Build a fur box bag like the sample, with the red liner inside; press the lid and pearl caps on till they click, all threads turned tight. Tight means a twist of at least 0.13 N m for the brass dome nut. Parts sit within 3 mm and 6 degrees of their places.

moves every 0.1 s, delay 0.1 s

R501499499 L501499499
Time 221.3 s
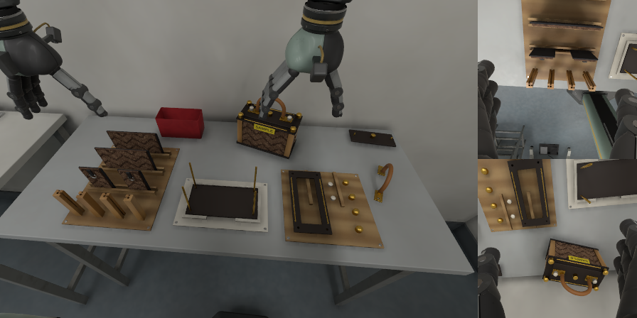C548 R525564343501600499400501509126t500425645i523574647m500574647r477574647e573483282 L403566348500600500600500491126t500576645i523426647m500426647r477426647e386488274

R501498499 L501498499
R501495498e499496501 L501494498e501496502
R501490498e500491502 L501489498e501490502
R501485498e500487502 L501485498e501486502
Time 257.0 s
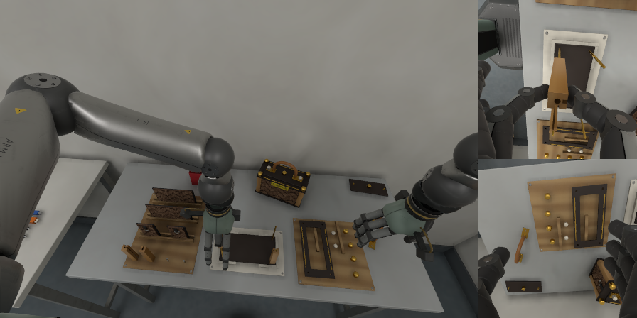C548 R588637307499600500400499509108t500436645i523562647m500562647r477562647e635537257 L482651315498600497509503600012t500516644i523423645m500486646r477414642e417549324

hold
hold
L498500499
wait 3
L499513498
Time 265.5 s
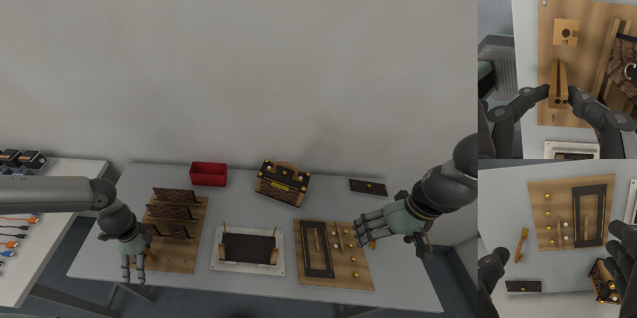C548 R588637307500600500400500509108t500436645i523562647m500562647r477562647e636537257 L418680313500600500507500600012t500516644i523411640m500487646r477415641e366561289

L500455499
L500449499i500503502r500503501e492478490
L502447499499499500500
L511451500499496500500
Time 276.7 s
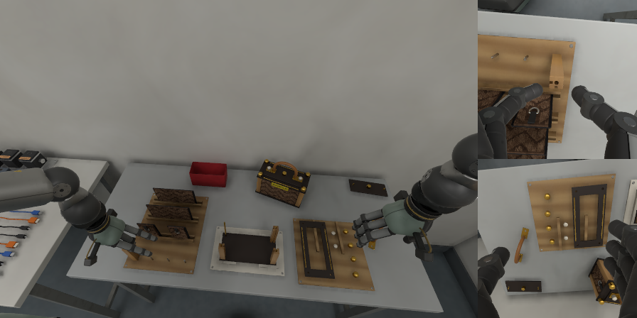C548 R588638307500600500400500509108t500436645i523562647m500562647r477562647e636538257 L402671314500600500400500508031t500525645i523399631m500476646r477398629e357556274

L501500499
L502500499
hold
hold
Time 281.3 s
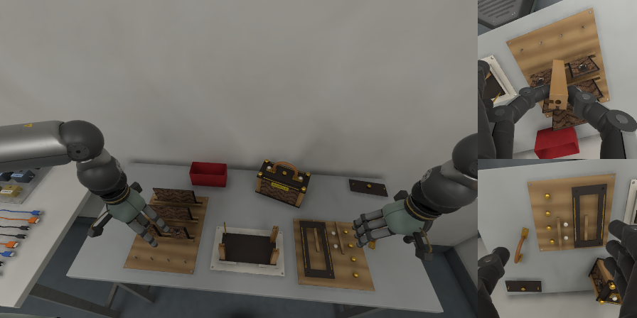C548 R588638307500600500400500509108t500436645i523562647m500562647r477562647e636538257 L427644320500600499416500554011t500516644i523422645m500487646r477418644e367546292

L532499507500518500500
L532499507500518500500
L532499507501518499500
L531500506501518499500
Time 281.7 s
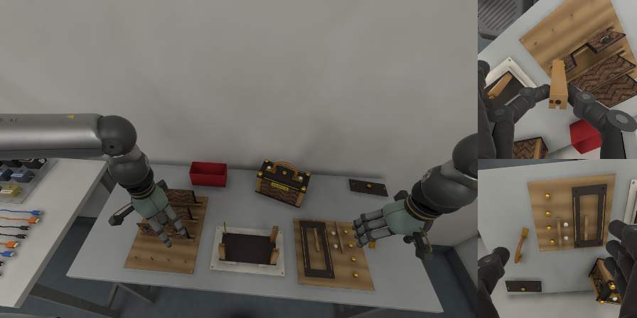C548 R588638307500600500400500509108t500436645i523562647m500562647r477562647e636538257 L439643323500600499431500572011t500516644i523422645m500487646r477418644e376545302

L531499506500518500500e530496524
L531499506500518500500e533488523
L531499507500518500500e534488521
L531499507500518500500e534492519
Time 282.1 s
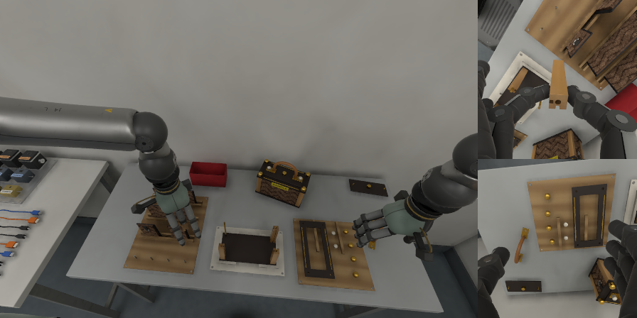C548 R588637307500600500400500509108t500436645i523562647m500562647r477562647e636538257 L453643326500600499453500588011t500516644i523422645m500487646r477418644e388543312

L531499506500517499500
L531499506501517499500
L531499506501518500500
L530499507500518500500
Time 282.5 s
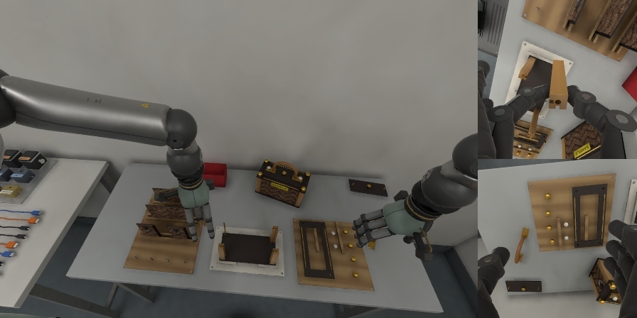C548 R588638307500600500400500509108t500436645i523562647m500562647r477562647e635538257 L469643330500600500482500598011t500516644i523422645m500487646r477418644e406541320

L529501506500517499500
L524506505500514499500
L516510503500510500500
L507508501501506500500
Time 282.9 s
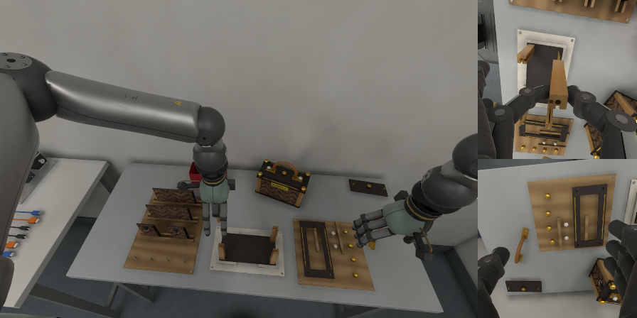C548 R588638307499600500400499509108t500436645i523562647m500562647r477562647e635538257 L480645333500600499504501600011t500516644i523422645m500487646r477418644e414541323

hold
hold
hold
L499499499
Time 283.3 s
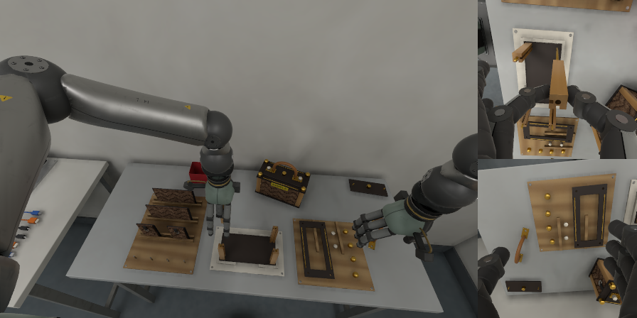C548 R588638306499600500400499509108t500436645i523562647m500562647r477562647e635538257 L482647334500600500509500600011t500516644i523422645m500487646r477418644e417543324

hold
hold
L499499500
hold
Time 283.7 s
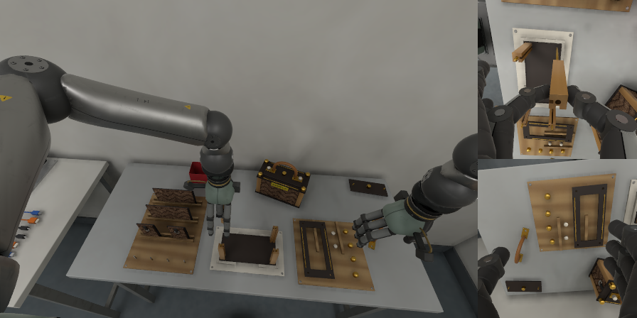C548 R588638307499600500400499509108t500436645i523562647m500562647r477562647e635538257 L482647334500600500509500600011t500516644i523422645m500487646r477418644e417543324

L498499499
hold
hold
L499500499
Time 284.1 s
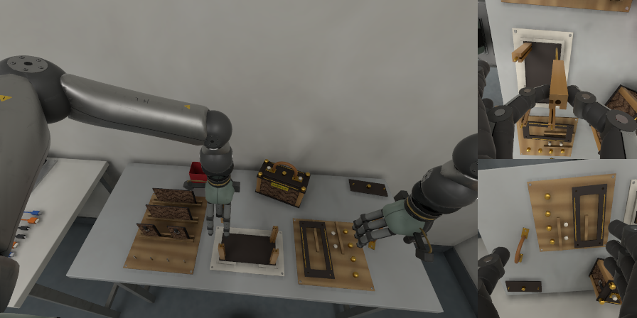C548 R588638307499600500400499509108t500436645i523562647m500562647r477562647e635538257 L482647334500600500509500600011t500516644i523422645m500487646r477418644e417543324

L499502498499500500500
L498504498
L498505499
L498505499
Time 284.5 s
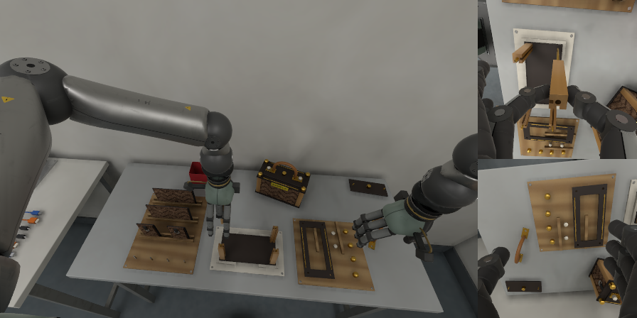C548 R588638307499600500400499509108t500436645i523562647m500562647r477562647e635538257 L482648334500600499509501600011t500516644i523422645m500487646r477418644e417543324

L499505499
L499503499
L499501499
hold
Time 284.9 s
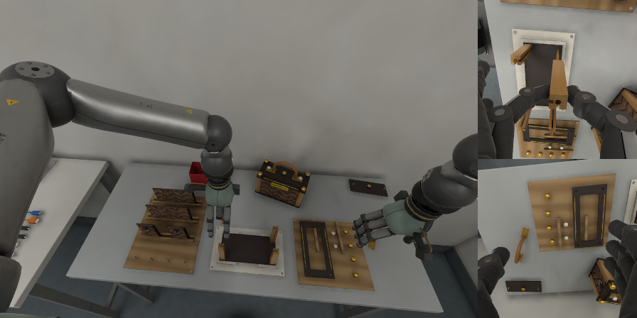C548 R588638307499600500400499509108t500436645i523562647m500562647r477562647e635538257 L482650334500600499509501600011t500516644i523422645m500487646r477418644e417545324

hold
hold
L499513499e505507501
Re500500501 L499528499e507515503
Re499499503 L499537498e508523502
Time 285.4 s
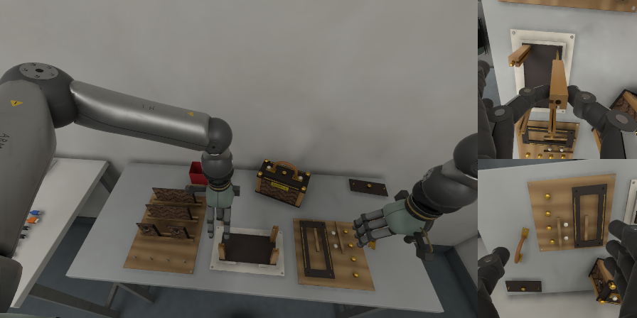C548 R588637307499600500400499509108t500436645i523562647m500562647r477562647e635538257 L482656334500600499509501600011t500516644i523422645m500487646r477418644e419547325

L499539499e508526501
L498541499e508528500
L499536499e509522500
Re499497502 L499527499e506517499
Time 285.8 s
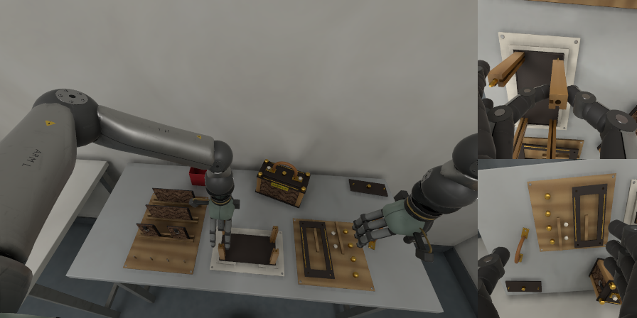C548 R588637306499600500400499509108t500436645i523562647m500562647r477562647e635538256 L482673334500600499509501600011t500516644i523422645m500487646r477418644e423558325

L499516499
L499507499
hold
hold
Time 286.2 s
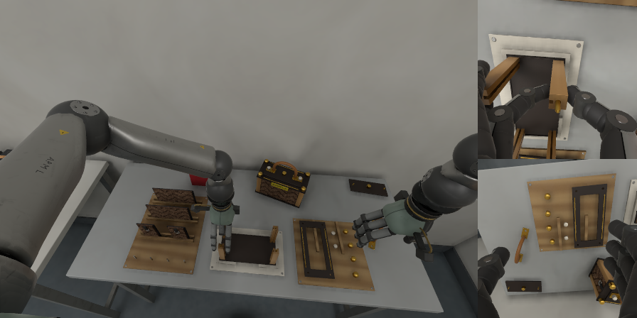C548 R588638307499600500400499509108t500436645i523562647m500562647r477562647e635537257 L482678334500600499509501600011t500516644i523422645m500487646r477418644e423562325

Lt500485494m500522490r500501500
Lt500495498m500508497
Lt500501500m500500501r500499500
L499500499m500500499r500499500
Lt500501500m500500499
Lt500501500m500500499
Lt500503500m500498500
Lt500507500i500492496m500492500r500493496
Lt500508500i500486492m500491500r500489493
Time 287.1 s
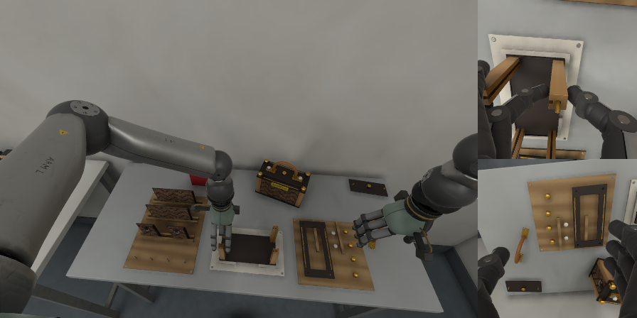C548 R588638307499600500400499509108t500436645i523562647m500562647r477562647e635537257 L482678334500600499509501600017t500519644i523422645m500484646r477418644e423562325

Lt500505500i500482488m500494500r500489493
Lt500502500i500487491r500489492
Li500490492r500490492
Li500494495r500492493
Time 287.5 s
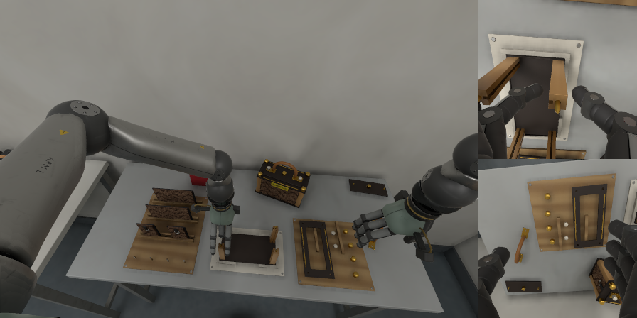C548 R588638307499600500400499509108t500436645i523562647m500562647r477562647e635537257 L482678334500600499509501600031t500526645i523404634m500476646r477405635e423562325

Li500495496
Li500497498
Lr500498499
hold
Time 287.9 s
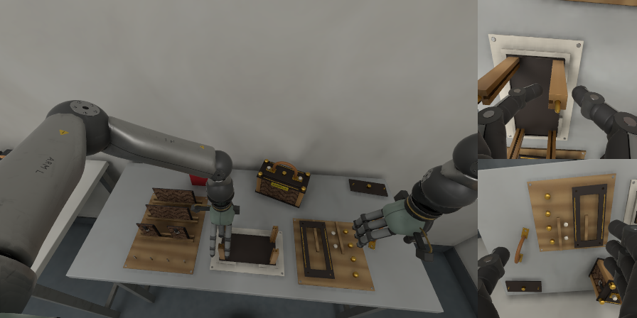C548 R588638307499600500400499509108t500436645i523562647m500562647r477562647e635537257 L482678334500600499509501600031t500526645i523398629m500476646r477397629e423562325

L499497499t500499500m500501500
L499486499m500502500
L495475499t500492498i500503503m500512497r500503502
L479476498t500498500i500500499m500501500r500501500
L462483497t500494499i500501501m500508498r500501501
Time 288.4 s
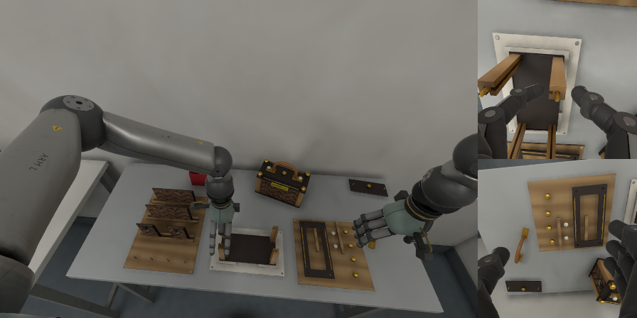C548 R588638306499600500400499509108t500436645i523562647m500562647r477562647e635537257 L481673334500600499509501600026t500524644i523398630m500480646r477398630e421558325

L450493497t500502501i500499499m500496502r500498498
L445501497t500502501i500497497e455494485
L445504497500499500500r500499499e458494483
L446503497e456501478
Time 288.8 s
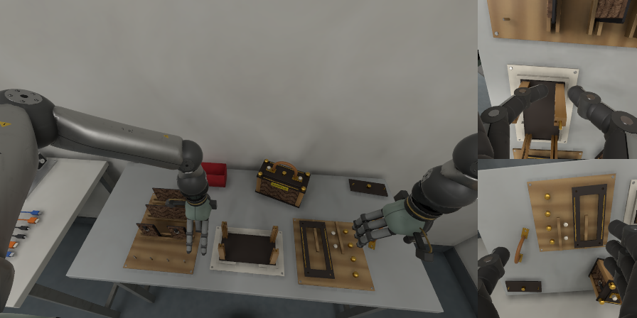C548 R588637307499600500400499509108t500436645i523562647m500562647r477562647e635537257 L462669333500600499509501600023t500522644i523400631m500481646r477398630e403554320

L453502497i500497497e458506476
L462503497m500499500
L478502498
Li500497498
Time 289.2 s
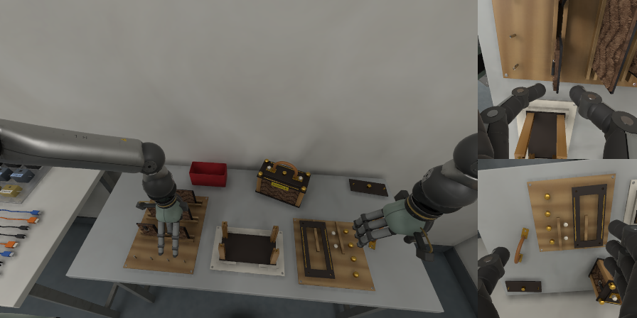C548 R588637307500600500400500509108t500436645i523562647m500562647r477562647e636537257 L442670332500600499508501600026t500523645i523400631m500479647r477397629e386554310

L500499500
hold
hold
hold
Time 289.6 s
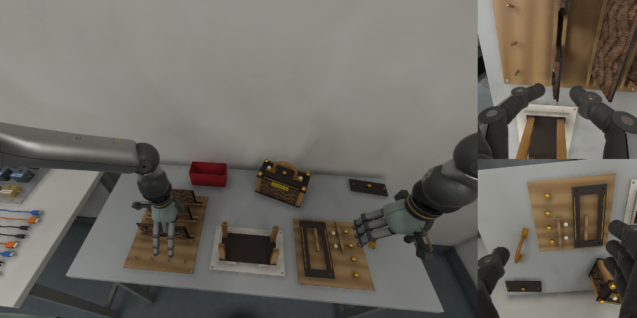C548 R588637307499600500400499509108t500436645i523562647m500562647r477562647e635537257 L440670332500600499508501600027t500523645i523398630m500479647r477397629e385554309

L499513499
L500528499
L500537498
L500540499
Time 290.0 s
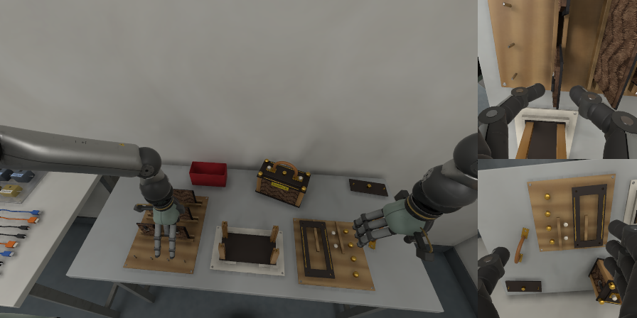C548 R588637307500600500400500509108t500436645i523562647m500562647r477562647e636537257 L440676332500600499508501600027t500523645i523397629m500479647r477397629e387558311

L500536499
L500528499
L500514499
hold
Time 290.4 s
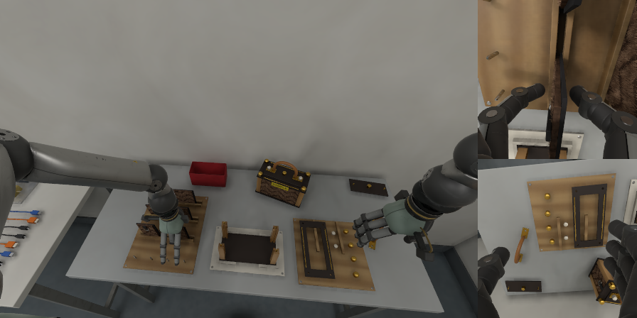C548 R588637307500600500400500509108t500436645i523562647m500562647r477562647e636537257 L440692332500600499508501600027t500523645i523397629m500479647r477397629e391568311

L499499499
hold
Lt500498500m500502500
Lt500495500m500505500
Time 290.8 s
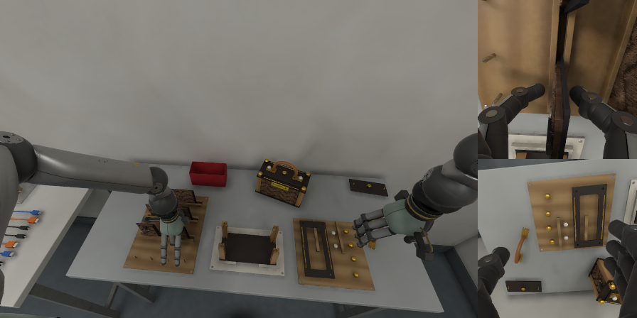C548 R588637307500600500400500509108t500436645i523562647m500562647r477562647e636537257 L440693332500600499508501600027t500523645i523397629m500479647r477397629e391568312

Lm500505500
Lt500495500m500505500
Lt500495500m500505500
Lt500495500m500505500
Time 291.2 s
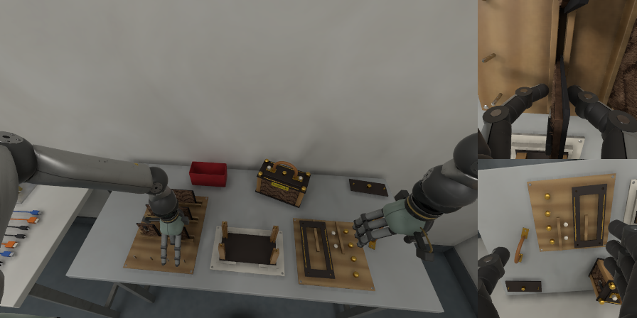C548 R588637307500600500400500509108t500436645i523562647m500562647r477562647e636537257 L440693332500600499508501600017t500518645i523397629m500483647r477397629e391568311

Lt500495500m500506500
Lt500495500m500506500
Lt500495500m500506500
Lt500499500m500502499
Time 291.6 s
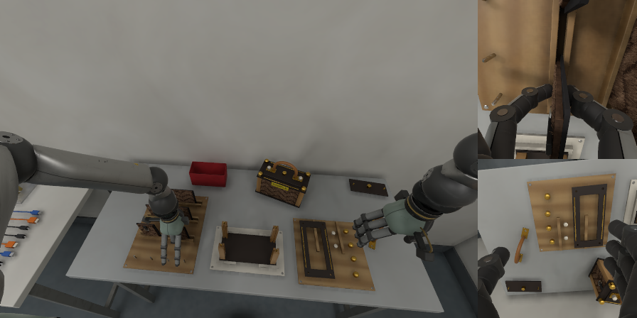C548 R588637307500600500400500509108t500436645i523562647m500562647r477562647e636537257 L440693332500600499508501600006t500513645i523397629m500489647r477397629e391568311

Lt500490495i500503502m500517491r500503503
Lt500480489i500506505m500531480r500505504
Lt500473484i500506505m500539472r500506505
Li500506505r500506505
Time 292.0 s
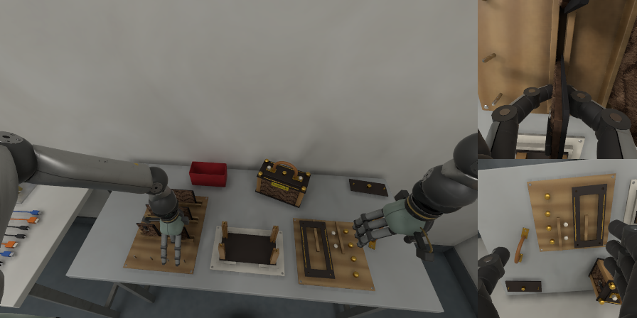C548 R588637307500600500400500509108t500436645i523562647m500562647r477562647e636537257 L440693332500600499508501600002t500511644i523400631m500492646r477400631e391568311

Li500506505r500506505
Lt500475485i500507505r500507505
Li500507504r500507505
L500497499i500507504r500507504
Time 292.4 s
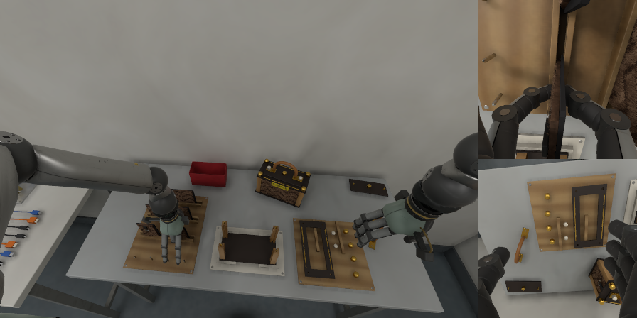C548 R588637307500600500400500509108t500436645i523562647m500562647r477562647e636537257 L440693332500600499508501600001t500510644i523408637m500492646r477407637e391568311

L500484499i500507504r500507504
L499468500i500507504r500506504
L499455500i500507504r500506503
L499448498
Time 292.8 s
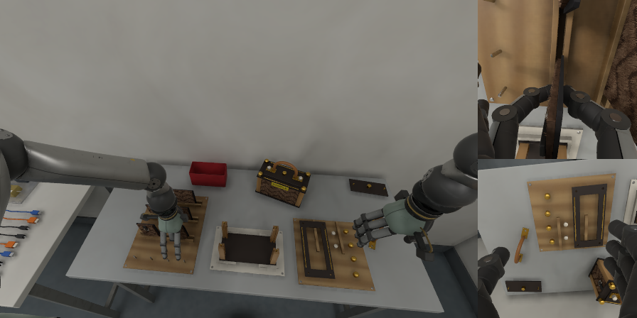C548 R588637307500600500400500509108t500436645i523562647m500562647r477562647e636537257 L440683332500600500508500600001t500510644i523417643m500492646r477416643e387561310

L502445498500499500500i500504501r500502501
L505448498499497500500r500502501
L515458498498492500500
L526470496498487500500e516487513
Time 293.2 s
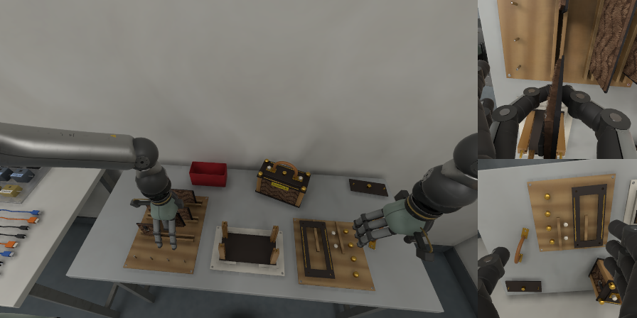C548 R588637307500600500400500509108t500436645i523562647m500562647r477562647e636537257 L441663332500600500506500600001t500510644i523423645m500492646r477419644e383552308

L532486495497483500500e524495518
L534496495497482500500
L533500494497482500500
L533499494497482499500
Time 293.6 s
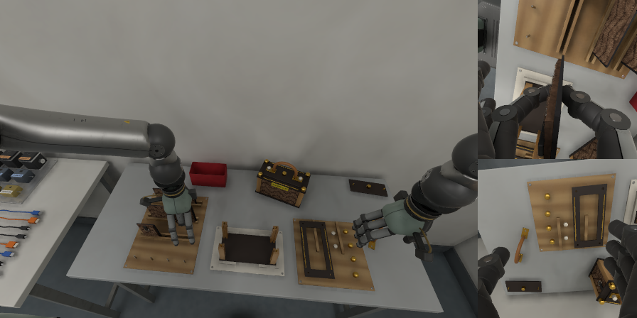C548 R588638307500600500400500509108t500436645i523562647m500562647r477562647e635537257 L454656330501600496483504598001t500510644i523423645m500492646r477421645e391550314

L533499494497482498500
L532500494498483498500
L532500494498483499500
L532499495498482499500e523505509
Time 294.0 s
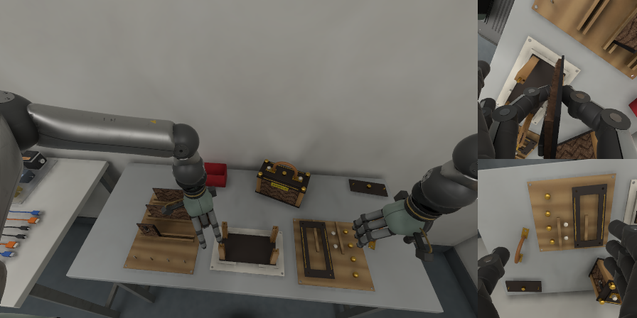C548 R588638307500600500400500509108t500436645i523562647m500562647r477562647e635537257 L469656328504600493457508590001t500510644i523423645m500492646r477421645e401554319

L532500495498482498500e523507508
L533499495498482498500e522507507
L532499494498482497500
L532499494498482497500
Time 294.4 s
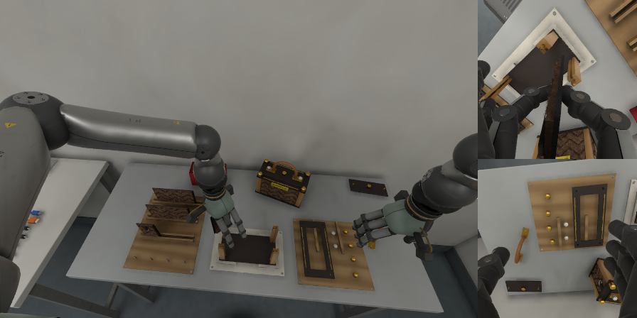C548 R588637307499600500400499509108t500436645i523562647m500562647r477562647e635537257 L485655326508599491432513572001t500510644i523422645m500492646r477421645e413557323

L531499495498482498500
L532500494498482498500
L532500494499483497500
L532499494499483497500
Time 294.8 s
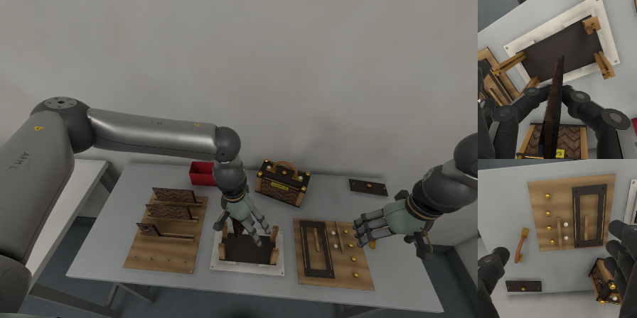C548 R588637307499600500400499509108t500436645i523562647m500562647r477562647e635537257 L498655324513599490417516554001t500510644i523422645m500492646r477421645e420561324

L531499494499482497500
L531499494500482497500
L531499494500483497500e522508500
L530500495499484497500e522506500
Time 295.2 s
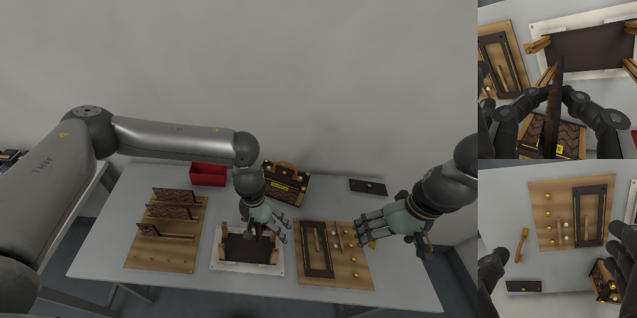C548 R588637307499600500400499509108t500436645i523562647m500562647r477562647e635537257 L512655322519598494407520529001t500510644i523422645m500492646r477421645e428565325

L524509495499486497500
L515517496500490498500
L507512498
hold
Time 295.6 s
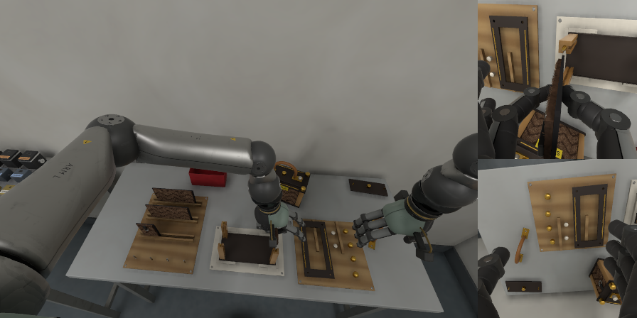C548 R588637307499600500400499509108t500436645i523562647m500562647r477562647e635537257 L523659321523597497403523510001t500510644i523422645m500492646r477421645e436570324

hold
hold
hold
hold
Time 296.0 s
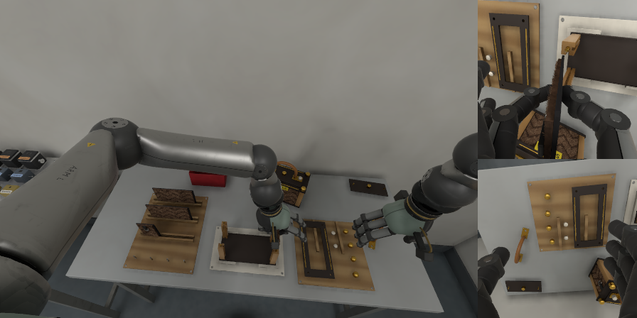C548 R588637307500600500400499509108t500436645i523562647m500562647r477562647e635537257 L524661321524597497403524509001t500510644i523422645m500492646r477421645e436571324

L499504499501499500500
L498509498
L498509498
L498506499
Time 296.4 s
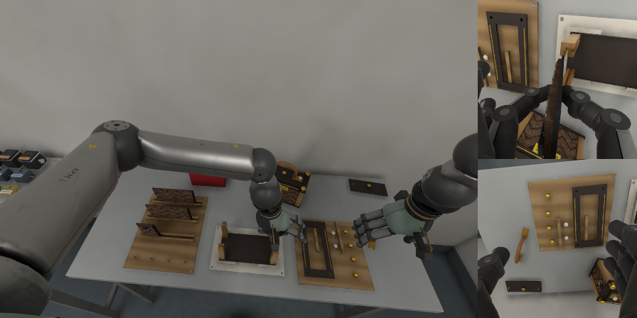C548 R588637307499600500400499509108t500436645i523562647m500562647r477562647e635537257 L524663320524597498403524508001t500510644i523422645m500492646r477421645e436572324

L499504499
L499502499
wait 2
L498500499
hold
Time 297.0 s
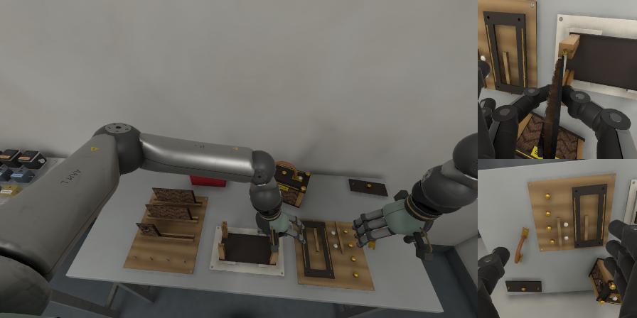C548 R588637307499600500400499509108t500436645i523562647m500562647r477562647e635537257 L524665321524597498403524508001t500510644i523422645m500492646r477421645e436573323

L497500499
L495500499
L494501499
hold
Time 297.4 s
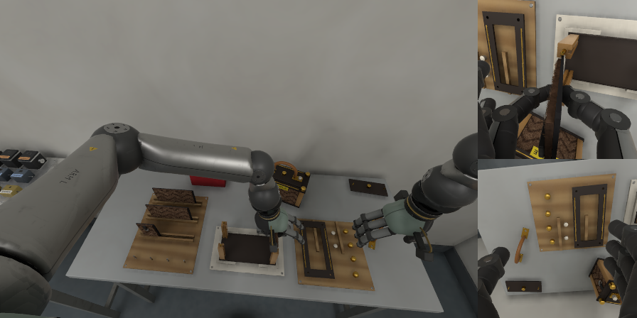C548 R588637307499600500400499509108t500436645i523562647m500562647r477562647e635537257 L523665320524597498403524508001t500510644i523422645m500492646r477421645e435573323

L499500499501500504500
L502500499501500508500
L505501499501500509500
L506501498501500509500
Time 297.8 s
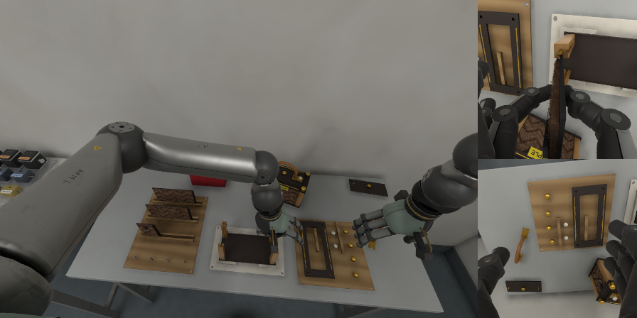C548 R588637307500600500400500509108t500436645i523562647m500562647r477562647e635537257 L523665321518598499402518509001t500510644i523422645m500492646r477421645e440573324

L503500498
L500499499500500502500
hold
L499499499
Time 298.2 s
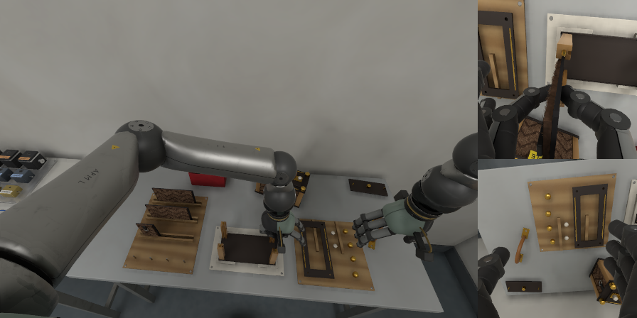C548 R588637307499600500400499509108t500436645i523562647m500562647r477562647e635537257 L524666320510600499401510509001t500510644i523422645m500492646r477421645e448571323

hold
hold
L501508499500500501500
L501519499500500503500
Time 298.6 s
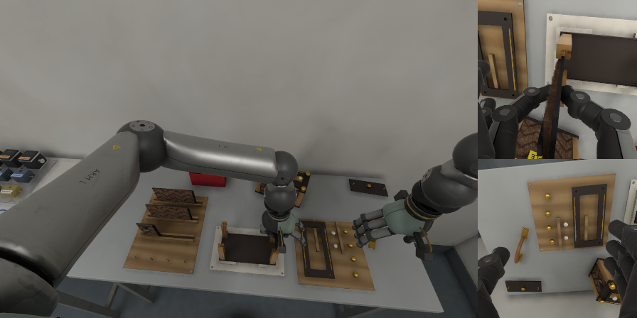C548 R588637307499600500400499509108t500436645i523562647m500562647r477562647e635537257 L525666320510600499401510509001t500510644i523422645m500492646r477421645e449572323

L500531499
L500537499e509519492
L499539499e508518492
L498534499
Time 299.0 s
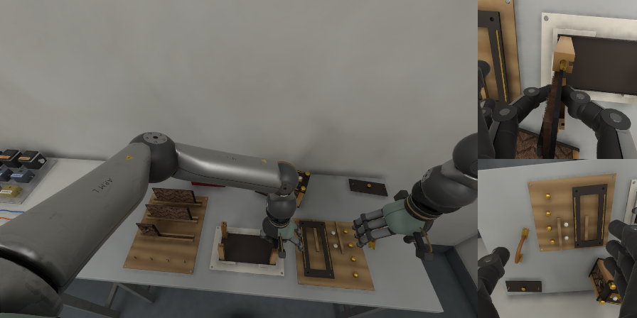C548 R588637307499600500400499509108t500436645i523562647m500562647r477562647e635537257 L525679320507600499401507509001t500510644i523422645m500492646r477421645e453578320

L499525498
L500516499
L500507499
L499501499
